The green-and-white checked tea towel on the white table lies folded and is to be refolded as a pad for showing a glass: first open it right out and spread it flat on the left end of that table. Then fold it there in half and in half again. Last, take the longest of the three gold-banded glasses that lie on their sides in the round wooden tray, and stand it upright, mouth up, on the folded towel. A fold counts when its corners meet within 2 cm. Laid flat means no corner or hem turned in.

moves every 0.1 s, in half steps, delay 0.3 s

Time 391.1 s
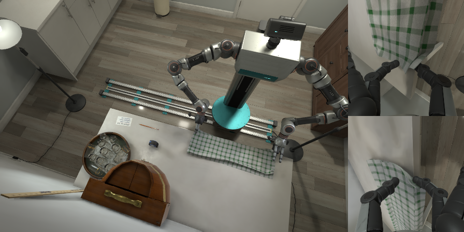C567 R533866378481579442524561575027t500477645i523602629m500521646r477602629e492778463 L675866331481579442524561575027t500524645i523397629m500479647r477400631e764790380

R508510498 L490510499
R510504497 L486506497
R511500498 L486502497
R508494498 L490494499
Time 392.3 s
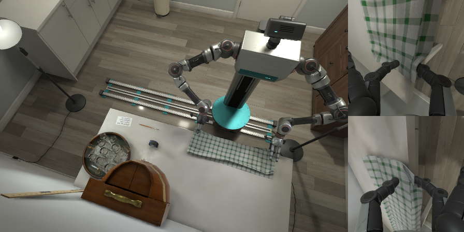C567 R537867378481579442524561575027t500477645i523602629m500522646r477602629e493780460 L671867332481579442524561575027t500524645i523397629m500479647r477400631e760792378

R501498497
hold
hold
hold
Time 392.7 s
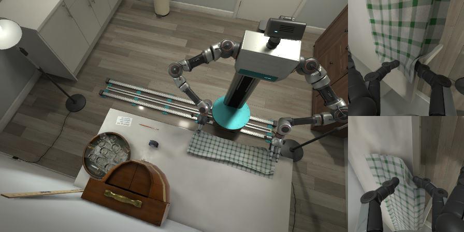C567 R537865376481579442524561575027t500477645i523602629m500522646r477602629e493779459 L669865331481579442524561575027t500524645i523397629m500479647r477400631e759791377

hold
R501502502t500501500m500499500 L501502502t500498500m500502500r500498498
R502504503t500504500m500496500 L502504503t500495500m500505500
R503504505 L501504506
R501504506t500504500m500496500 L501504506t500495500m500505500
R500504504t500504500m500496500 L503504505t500495500m500505500
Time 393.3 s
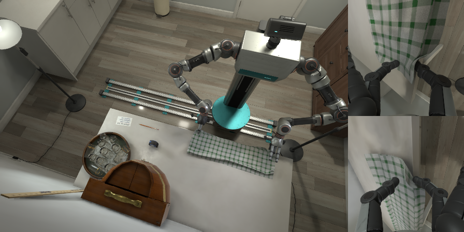C567 R538866376481579442524561575025t500477645i523602629m500521646r477602629e493779459 L669865331481579442524561575025t500522645i523397629m500480647r477400632e759792377

R500504504t500504500m500496500 L503504505t500495500m500505500
R502504503t500504500m500496500 L500504504t500495500m500505500
R503504505t500504500m500496500 L500504504t500495500m500505500
R503504505t500504500m500496500 L502504503t500495500m500505500
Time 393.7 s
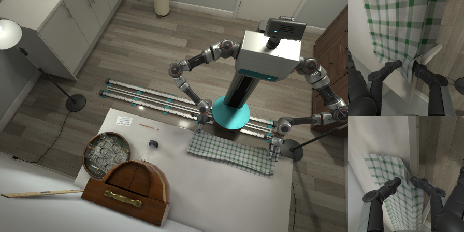C567 R538866377481579442524561575017t500481645i523602629m500517646r477602629e493780459 L670866332481579442524561575015t500517645i523397629m500485647r477400632e760792377

R500504504t500504500m500496500 L502504503t500495500m500505500
Rt500504500m500496500 Lt500495500m500505500
Rt500504500m500496500 Lt500495500m500506500
Rt500504500m500496500 Lt500495500m500506499
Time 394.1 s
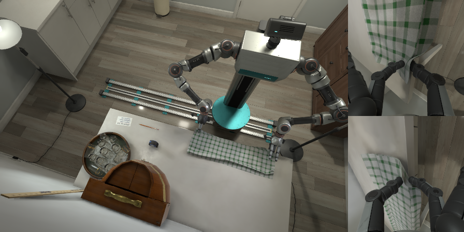C567 R538867378481579442524561575008t500486644i523602629m500512646r477602629e493781460 L670867333481579442524561575003t500512645i523397629m500491647r477400632e760793378

Rt500504500m500496500 Lt500494500m500508499
Rt500504500m500495500 Lt500493497i500501501m500512495
Rt500505500m500495500 Lt500482491i500505504m500528485r500500499
Rm500494500 Lt500472484i500506505m500540472r500503502
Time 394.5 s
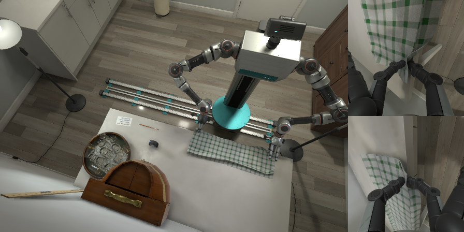C567 R538867379481579442524561575001t500490645i523602629m500508647r477602629e493781460 L670867333481579442524561575001t500511646i523397629m500492648r477400632e760793378

Rt500502499m500497499 Lt500470481i500506505m500543468r500506504
Rt500512494i500498502m500481490r500498502 Lt500470482i500506505r500505504
Rt500522488i500494505m500467479r500494505 Li500506505r500503502
Rt500529483m500458470 Li500507505r500501501
Ri500494505m500459470r500494505 Lt500471482i500507504
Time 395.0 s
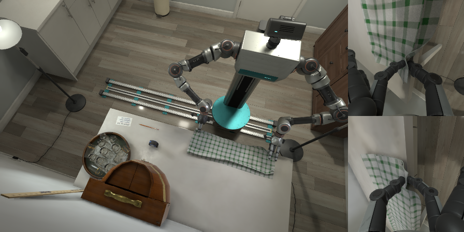C567 R538867379481579442524561575000t500490646i523602629m500508648r477602629e493781460 L670867333481579442524561575000t500509646i523403634m500493648r477408638e760793378

R499494498502500499500i500494505r500494505 L500496500502500499500i500506504r500502501
R498486497503500498500i500493505r500493505 L501486497503500498500i500507504r500501501
R495474491508500498500i500493505r500493505 L501474495508500498500i500507504r500501501
R493464488511500495500i500493504r500493504 L502462492511500495500i500505503r500502501
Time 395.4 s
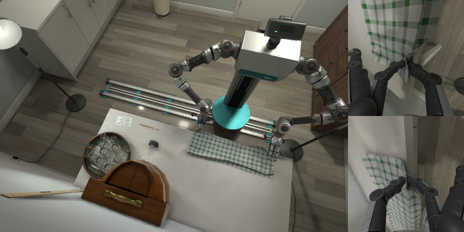C567 R538867379481579442524561575000t500491646i523597634m500507648r477597634e493781460 L670867333481579442524561575000t500509646i523410639m500493648r477410639e760793378

R492452486516500495500i500493504r500493504e495462489 L503450489516500495500i500504502r500501500
R492440486519500493500i500494504r500494504e494454487 L502440487519500493500e498448478
R494432487521500492500i500494503r500494503 L499432491521500492500
R497430490521500492500 L498428492521500492500i500502500
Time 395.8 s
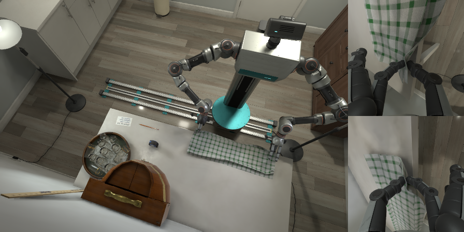C567 R537861377483583447526555579000t500491646i523588640m500507648r477588640e492774458 L670861332483583447526555579000t500509646i523417643m500493648r477413641e761787376

R496428493522500494500i500498501r500498501 L499430494521500492500i500502500
R499428494522500494500i500497501r500497501 L497430495521500492500i500502501
R500438496519500493500i500497501r500497501 L498438497519500493500
R500454496513500494500i500497501 L499452498516500495500
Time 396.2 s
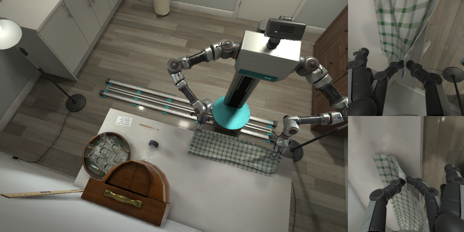C567 R536846375487591461528541587000t500491645i523581644m500507648r477581644e492766457 L670846330487591461529541586000t500509646i523421644m500493648r477417643e759776371

R498472497508500498500i500498501r500498501 L499470498510500497500
R499488498 L499486498i500501500
R500498500502500499500 L500498500502500499500
hold
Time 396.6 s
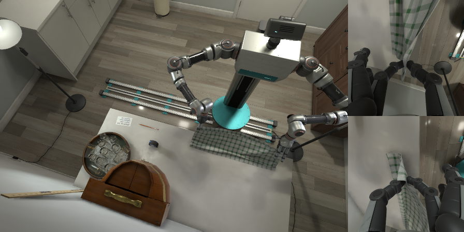C567 R536835374491596472530529591000t500491645i523578645m500507648r477578645e492762455 L670835330490595472530530591000t500509646i523422645m500493648r477417644e758770369

R500500500
L500500500
hold
hold
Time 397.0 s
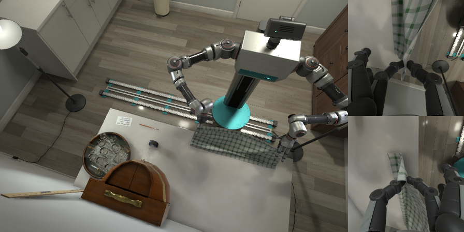C567 R536833374492596474530527591000t500491645i523578645m500507648r477578645e492762455 L670833330491596474530528591000t500509646i523423645m500493648r477417644e757769368

R499482503 L503482501502500499500e502484499
R499462505503500501500 L504462502503500498500e501472497
R498440508506500499500 L508440505506500499500
R498426508508500498500 L509424506506500499500
R498416508508500498500 L508416505508500498500
R497416511508500498500e500460504 L508416505507500496500
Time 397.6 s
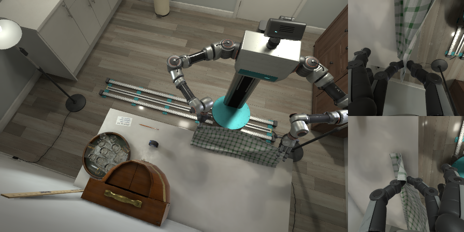C567 R536828375492597475530526592000t500491645i523578645m500507648r477578645e492760455 L671828330492597476531526592000t500509646i523423645m500493648r477417644e757766368

R497418511508500498500 L507416508507500496500
R499418510506502499500 L506416510508500498500
R503418512506500499500 L506416510506500499500e496454500
R504418514 L505418511505500497500
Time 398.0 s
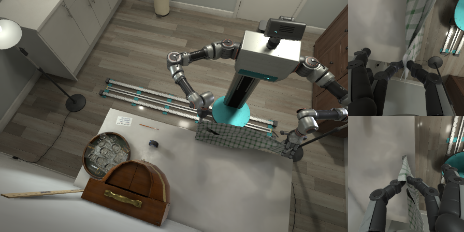C567 R535807377494598481530520593000t500491645i523578645m500507648r477578645e492751457 L673807332494598481531520593000t500509646i523423645m500493648r477417644e758756368

R506418513503500498500 L504418514505498497500
R505422511505502497500 L504420514
R503436510 L503436510503500498500
R502454508503500501500 L503456505
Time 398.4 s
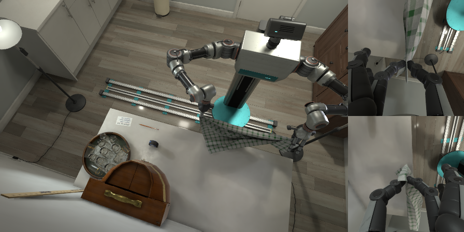C567 R536789380495599484531516594000t500491645i523578645m500507648r477578645e492745457 L674789335495599485531516594000t500509646i523423645m500493648r477417644e757747368

R500476504 L502476503
R500494500 L500492500502500499500
hold
hold
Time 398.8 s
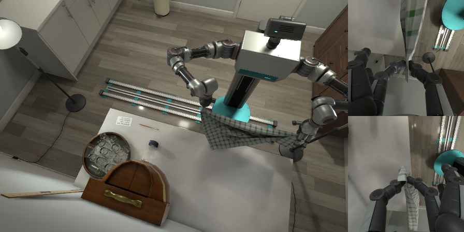C567 R537778382496599486531514594000t500491645i523577645m500507648r477578645e493741456 L674778337496599486531515594000t500509646i523423645m500493648r477417644e756743368

hold
hold
hold
hold
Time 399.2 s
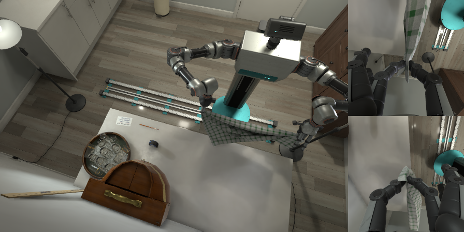C567 R537778382495599487531514594000t500491645i523577645m500507648r477578645e493741456 L674778337496599487531514594000t500509646i523423645m500493648r477417644e756743368

hold
hold
Lt500476486m500536476
Lt500480490m500530483
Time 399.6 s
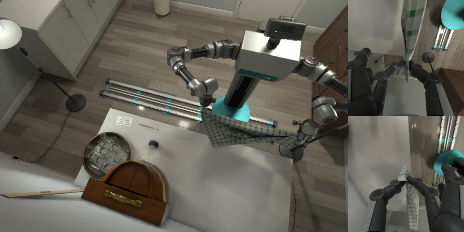C567 R537778382495599487531514594000t500491645i523577645m500507648r477578645e493741456 L674778337496599487531514594000t500509646i523423645m500493648r477417644e756743368

Lt500484492m500525487
Lt500486493m500522489
Lt500488495m500519491
Lt500489495m500517492
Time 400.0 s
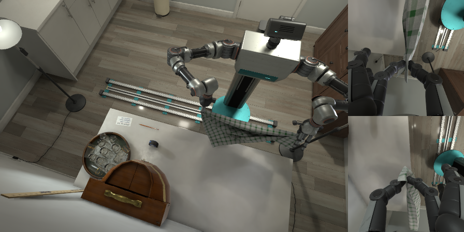C567 R537778382495599487531514594000t500491645i523577645m500507648r477578645e493741456 L674778337496599487531514594000t500510646i523423645m500493648r477417644e756743368

Lt500489496m500516493
Lt500490496m500515494
Li500498499m500514494r500494496
Lt500491496i500497499r500493496
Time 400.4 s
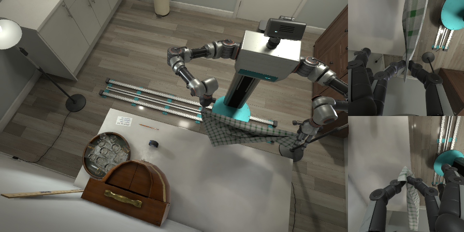C567 R537778382495599487531514594000t500491645i523577645m500507648r477578645e493741456 L674778337496599487531514594000t500510646i523423645m500492648r477417644e756743368

Li500496498r500492495
Li500496498m500513494
Li500496498
Lr500497498
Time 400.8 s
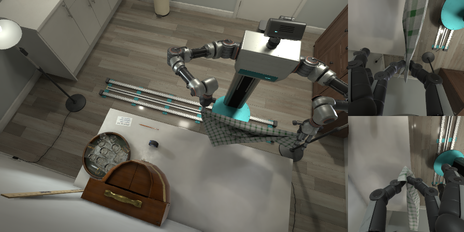C567 R537778382495599487531514594000t500491645i523577645m500507648r477578645e493741456 L674778337496599487531514594000t500510646i523421644m500492649r477415642e756743368

Li500497499m500513495
Lt500492497i500498499r500498499
hold
Li500498499m500512495r500498499
Lt500493497i500497498m500511495r500497498
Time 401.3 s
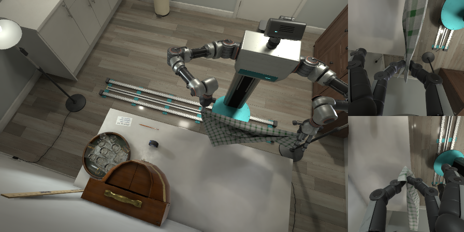C567 R537778382495599487531514594000t500491645i523577645m500507648r477578645e493741456 L674778337496599487531514594000t500510646i523415642m500492649r477408638e756743368

Li500495497m500510496r500496497
Li500495497m500509496r500496497
Lt500494498i500495497
Li500495497r500497498
Li500496497
